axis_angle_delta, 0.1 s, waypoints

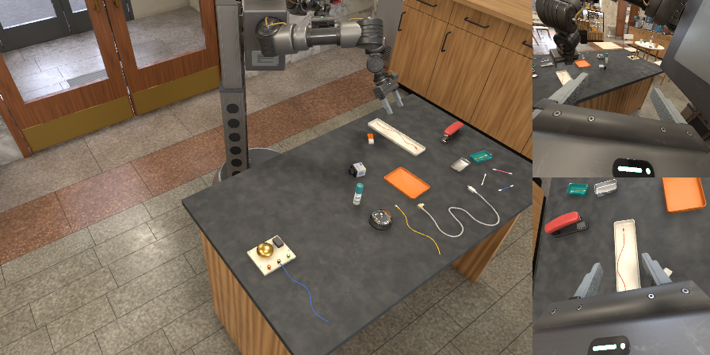R 609 -315 144, 46 -47 -75, -72 -69 -1, 70. L 322 71 302, -7 -99 -13, -99 8 -9, 110. Base. Camera 44 -1819 1187, 0 72 -70, 100 -1 0

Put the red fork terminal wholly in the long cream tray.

right position: -3.4 4.5 3.8; rotation: -0.83 -0.50 -0.25 1.6; gripper: 7.8
left position: 0.0 0.0 0.0; rotation: 0.78 0.15 0.61 0.1
base: 0.0 0.0 0.0
